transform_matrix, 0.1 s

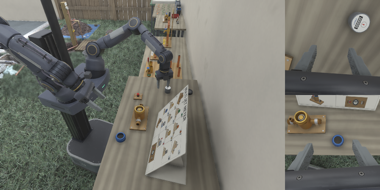R 395 -255 1116, 58 21 -79, 34 -94 0, 74. L 592 183 956, 0 0 -100, 82 57 0, 59. Base. Camera 811 -722 1673, -29 70 -66, 93 37 -1
right matrix: 0.740 0.335 0.583 0.395 0.264 -0.942 0.207 -0.255 0.619 0.001 -0.786 1.116; gripper: 0.074
left matrix: -0.574 0.819 -0.003 0.592 0.819 0.574 -0.001 0.183 0.001 -0.003 -1.000 0.956; gripper: 0.059
base: 0.000 0.000 0.000

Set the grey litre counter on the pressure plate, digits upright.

right matrix: 0.740 0.335 0.584 0.395 0.264 -0.942 0.206 -0.255 0.619 0.002 -0.785 1.116
left matrix: -0.812 0.584 0.000 0.604 0.584 0.812 0.002 0.225 0.001 0.002 -1.000 0.936
